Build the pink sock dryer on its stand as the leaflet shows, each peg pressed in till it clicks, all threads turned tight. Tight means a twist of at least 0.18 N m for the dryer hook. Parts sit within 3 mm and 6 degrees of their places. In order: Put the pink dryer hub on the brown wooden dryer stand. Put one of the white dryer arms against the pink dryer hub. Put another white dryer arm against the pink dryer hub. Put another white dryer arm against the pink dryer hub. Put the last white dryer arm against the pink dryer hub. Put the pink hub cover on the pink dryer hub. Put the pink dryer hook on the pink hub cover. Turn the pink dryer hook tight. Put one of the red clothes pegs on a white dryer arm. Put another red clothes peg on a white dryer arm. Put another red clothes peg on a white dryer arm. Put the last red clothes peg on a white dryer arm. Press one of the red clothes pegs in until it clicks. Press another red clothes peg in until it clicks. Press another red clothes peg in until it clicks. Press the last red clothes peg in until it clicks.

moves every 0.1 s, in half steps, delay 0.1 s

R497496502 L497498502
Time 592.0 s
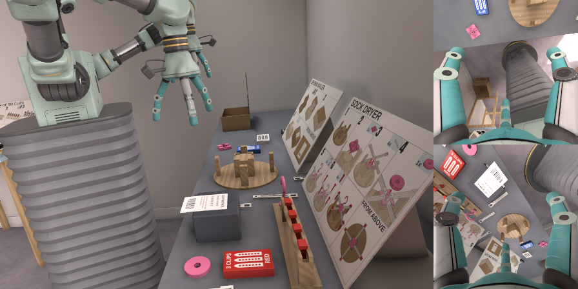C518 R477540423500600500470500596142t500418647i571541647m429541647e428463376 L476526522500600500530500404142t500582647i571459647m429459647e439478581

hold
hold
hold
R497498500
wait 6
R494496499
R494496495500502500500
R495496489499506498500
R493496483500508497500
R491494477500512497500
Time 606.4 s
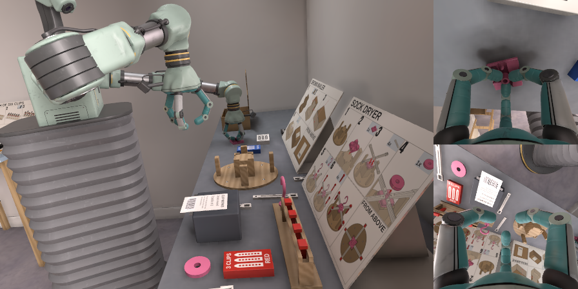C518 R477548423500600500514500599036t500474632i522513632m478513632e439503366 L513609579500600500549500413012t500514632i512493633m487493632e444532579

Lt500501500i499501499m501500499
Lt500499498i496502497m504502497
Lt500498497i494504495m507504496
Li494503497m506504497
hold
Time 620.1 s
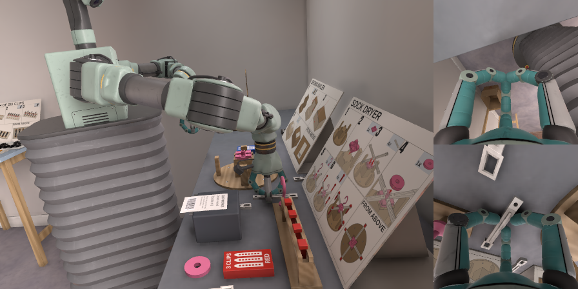C518 R527613438500600500516500599019t500480633i515509633m487508633e496529379 L465586546500600500513500401000t500508633i507496634m493497634e438517610

Rt500505498i495497497m502498497
Rt500506497i494496496m503498496
Ri496497497m503497497
Ri497497499m503496498
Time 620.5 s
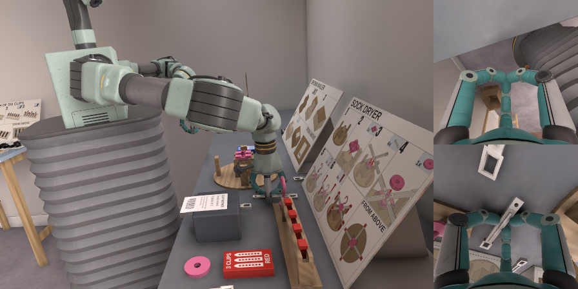C518 R527613438500600500516500599015t500481632i512508631m489508632e496529379 L465586546500600500513500401000t500508633i507496634m493497634e438517610

Ri498497499
hold
hold
R497486500
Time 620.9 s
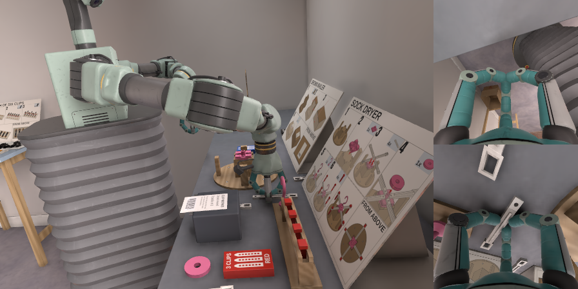C518 R527613438500600500516500599014t500481632i511508631m490507632e496529379 L465586546500600500513500401000t500508633i507496634m493497634e438517610

R498474501
R496456505500494500500
R495442511500484500500
R495430521500472500500
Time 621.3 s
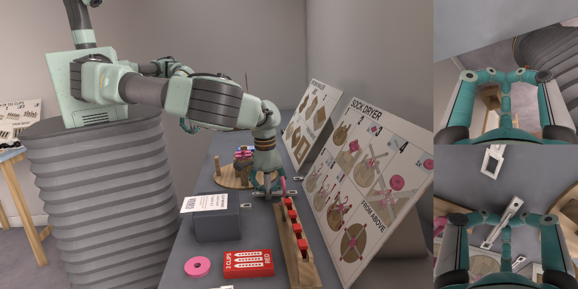C518 R527609438500600500514500599014t500481632i511508631m490507632e496528379 L465586546500600500513500401000t500508633i507496634m493497634e438517610

R492424527500462500500
R494428529500460500500
R491438529500460500500i499496499m502495498
R490444534498458501500
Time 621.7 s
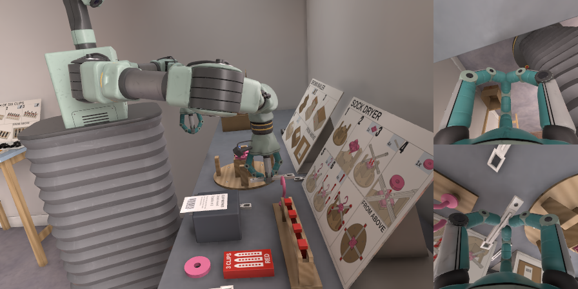C518 R526599442500600500496500600014t500481632i511508631m490507632e497522380 L465586546500600500513500401000t500508633i507496634m493497634e438517610

R487446544500450500500e524460537
R483448566500438500500e531458551
R478450587500424500500e538462571
R475460603500418500500e544470587
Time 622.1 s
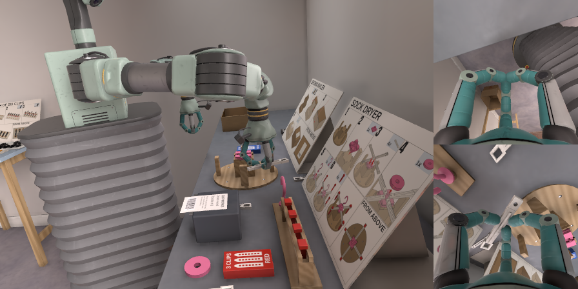C518 R524591449500600500469500595014t500481632i512507632m490507632e500516384 L465586546500600500513500401000t500508633i507496634m493497634e438517610

R472468610498418501500
R475480603500426500500
R477488592501436502500
R479494581501444502500
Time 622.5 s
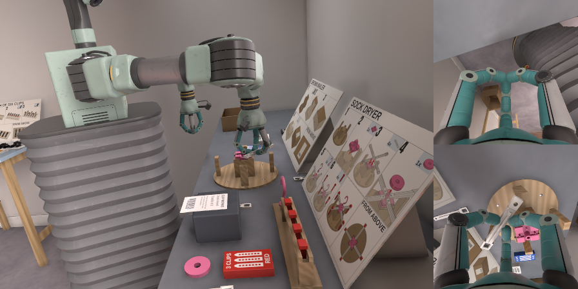C518 R521586466500600499432500573014t500481632i512507632m490507632e506511397 L465586546500600500513500401000t500508633i507496634m493497634e438517610

R479496578501448502500
R478498587502442499500
R476502598502436499500
R475506603502432499500
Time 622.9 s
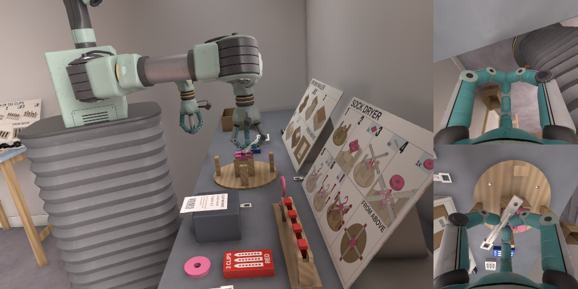C518 R518586479499600500413499550014t500481632i512507632m490507632e510510409 L465586546500600500513500401000t500508633i507496634m493497634e438517610

R474510599501436502500
R479516581501448502500i500496499m501495498
R484518558501462502500 Lm505502497
R490516531500476500500
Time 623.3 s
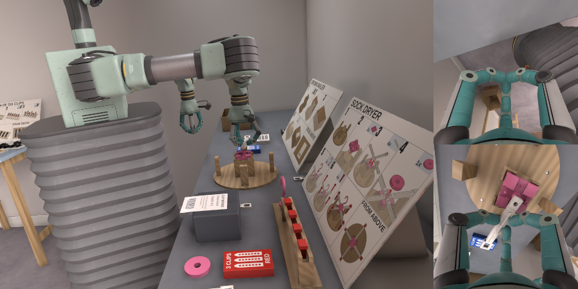C518 R514588494499600499402499519014t500481632i512507632m489507632e512510424 L465586546500600500513500401000t500508633i507496634m493497634e438517610

R493508515
R498502504502496499500
hold
R499498498
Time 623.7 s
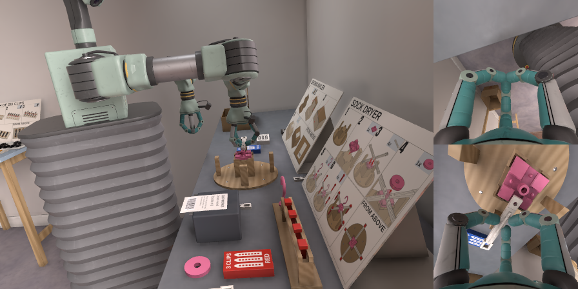C518 R514590497499600499401499511014t500481632i512507632m489507632e512512429 L465586546500600500513500401000t500508633i507496634m493497634e438517610

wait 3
R498498497
R499498496
hold
hold
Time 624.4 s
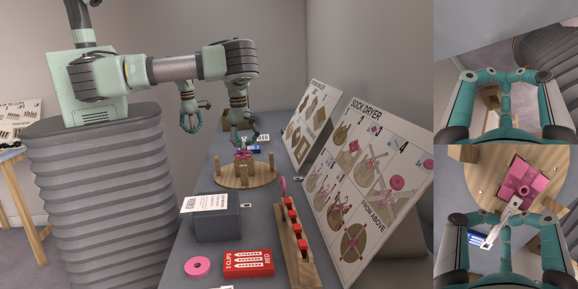C518 R514590496499600500401499512014t500481632i512507632m489507632e512512429 L465586546500600500513500401000t500508633i507496634m493497634e438517610

R498496497
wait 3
R496506498498500501500
R494512499497500502500
R494520499
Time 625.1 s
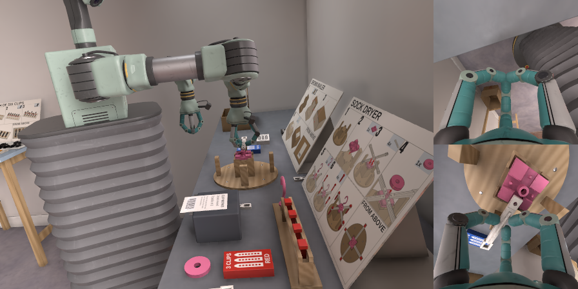C518 R514590496499600500401499512014t500481632i512507632m489507632e512512428 L465586546500600500513500401000t500508633i507496634m493497634e438517610

R494520499
R496516498
Rt500504499i500497499m501497499
Rt500501500i500499500m500499500
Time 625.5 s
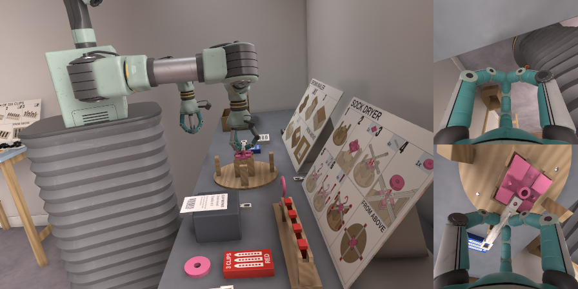C518 R513594496498600498401498512014t500481632i512507632m489507632e512514430 L465586546500600500513500401000t500508633i507496634m493497634e438517610

Rt500499500i501500500m499500500 Lm504501497
Rt500498499i502501500m498501500
Rt500497499i503502500m497502500
Rt500496500i505503500m496502500
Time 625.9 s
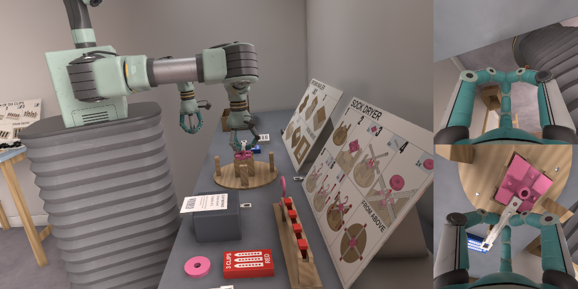C518 R513594496498600498401498512017t500479632i513507632m488507632e512514430 L465586546500600500513500401000t500508633i507496634m493497634e438517610

R499498498t500495501i508504501m492504501
Rt500499500i508505501
Rt500501500i508504501
Rt500502500i507503502
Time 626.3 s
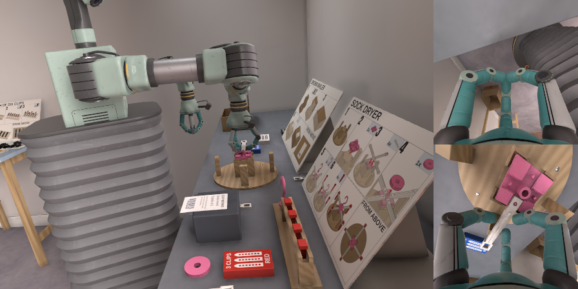C518 R513594496498600498401498512030t500475632i519511631m481511633e512514430 L465586546500600500513500401000t500508633i507496633m493497634e438517610

hold
Ri504502502
hold
Ri503501503
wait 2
R498488497
R499474496
R506460488500508500500
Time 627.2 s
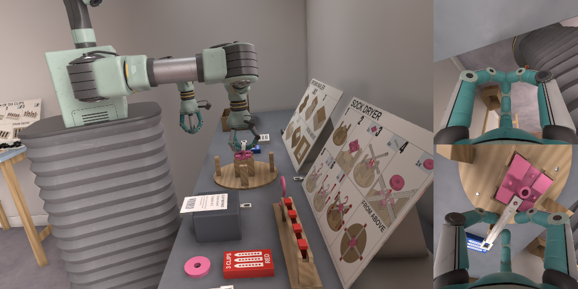C518 R513593496498600498401498512031t500477632i521513633m480512633e512514430 L465586546500600500513500401000t500508633i507496633m493497634e438517610

R514452478498516501500t500496501i503501500m496502500
R527448462497532502500t500490503i508505504m489506505
R538448449495542503500t500486509i513508511m485508512
R540454445495546503500t500483513i512508511m486508511
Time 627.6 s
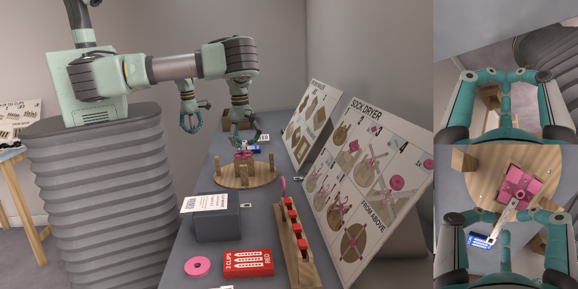C518 R515587494497600498402498519040t500473634i526514635m476514634e512510427 L465586546500600500513500401000t500508633i507496633m493497634e438517610

R538462446495546503500i509505508m490506508
R536470447494546502500 Lm505502497
R540476445494548502500
R552484432491560501500
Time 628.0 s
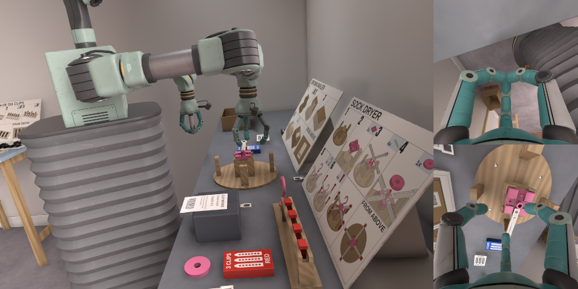C518 R521581486494600496409496542073t500456647i539523646m461522646e511507420 L465586546500600500513500401000t500508633i507496633m493497634e438517610

R561494420490570502500t500499500
R564508413487576502500t500499500
R561520416487574502500
R550528428488564501500
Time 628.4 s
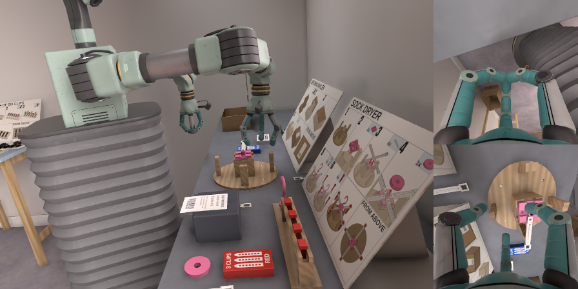C518 R530580475491599494429498571075t500455647i540523647m461523646e510506414 L465586546500600500513500401000t500508633i507496633m493497634e438517610

R542530441490552500500
R536534450490548500500
R536540450490546500500
R539550448490550500500
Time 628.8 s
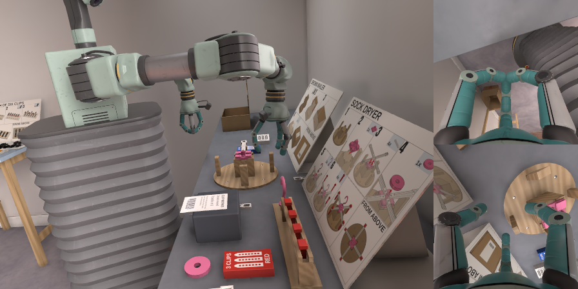C518 R537585464488599491455503589075t500455647i540523647m461523646e510510410 L465586546500600500513500401000t500508633i507496633m493497634e438517610

R541558444489552498500
R534558451492544499500
R523552464492532499500
R512534479496518498500
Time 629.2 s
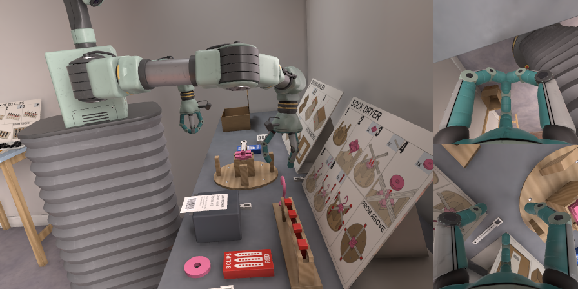C518 R544593456485598489480508598075t500455647i540523647m461523646e510515410 L465586546500600500513500401000t500508633i507496633m493497634e438517610

hold
R500504497499504498500
hold
hold
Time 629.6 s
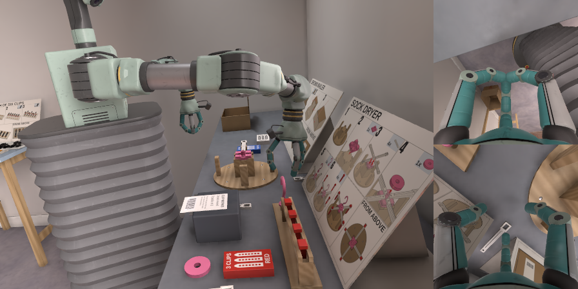C518 R546598454485598488488510599075t500455647i540523647m461523646e510518410 L465586546500600500513500401000t500508633i507496633m493497634e438517610

hold
hold
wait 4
R496514501
R494532499503500500500
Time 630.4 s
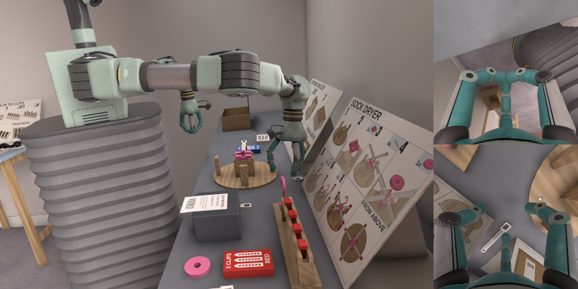C518 R546598454485598488488510599075t500455647i540523647m461523646e510518410 L465586546500600500513500401000t500508633i507496633m493497634e438517610

R494544499
R496544498
R497530500 Lm505501497
R494516499
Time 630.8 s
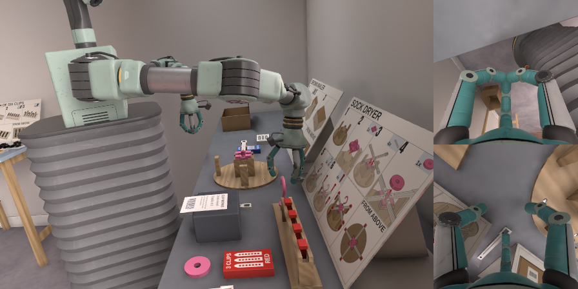C518 R545604454484598489488509599075t500455647i540523647m461523646e509522410 L465586546500600500513500401000t500508633i507496633m493497634e438517610

R481504501
R464500501
R452498495
R448498485
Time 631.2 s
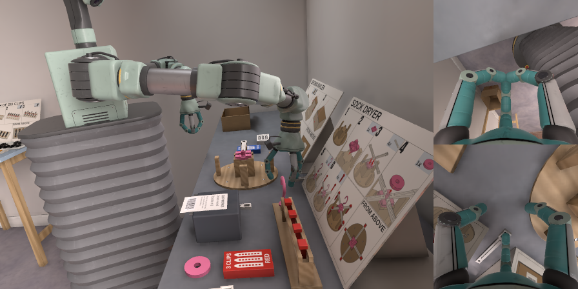C518 R542606454485598489488509599075t500455647i540523647m461523646e509523410 L465586546500600500513500401000t500508633i507496634m493497634e438517610

R450498474
R454498466
R458498461
R458498458
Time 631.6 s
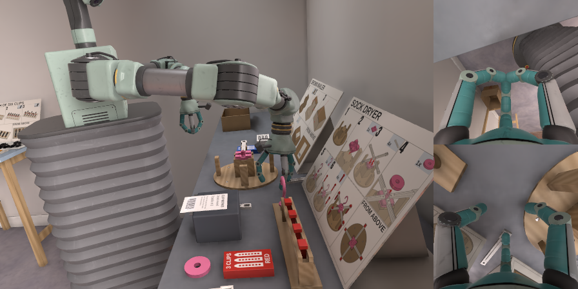C518 R535606450485598489488509599075t500455647i540523647m461523646e507523403 L465586546500600500513500401000t500508633i507496634m493497634e438517610

R458498458
R458496458
R462492463e486488463
R468484469
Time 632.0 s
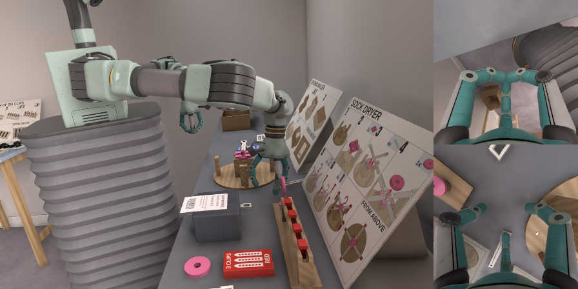C518 R529606444485598489488509599075t500455647i540523647m461523646e505523395 L465586546500600500513500401000t500508633i507496634m493497634e438517610

R478466479
R486454488
R494458495
hold
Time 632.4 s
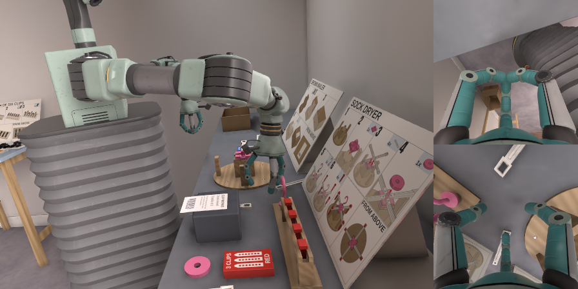C518 R526602441485598490488509599075t500455647i540523647m461523647e503519389 L465586546500600500513500401000t500508633i507496634m493497634e438517610

hold
hold
hold
R518498512502494496500t500504496i496498497m504498497
R540500526507488493500t500509492i489494488m510494488
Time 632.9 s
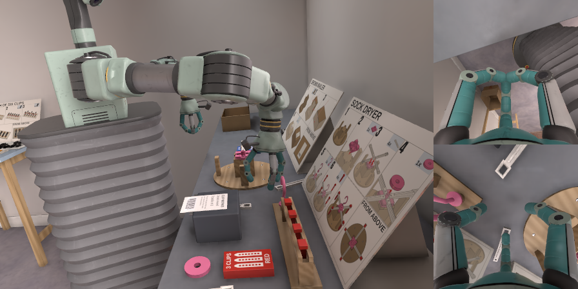C518 R526600440485598489488509599075t500455647i540523647m461523647e502518389 L465586546500600500513500401000t500508633i507496634m493497634e438517610

R567504543511482488500t500512488i489494486m511493486
R584510553516476484500t500512490i490495490m509494490
R588514555515474482500t500509494i497498496m503498496
R580516551515476482500i497498499m503498499
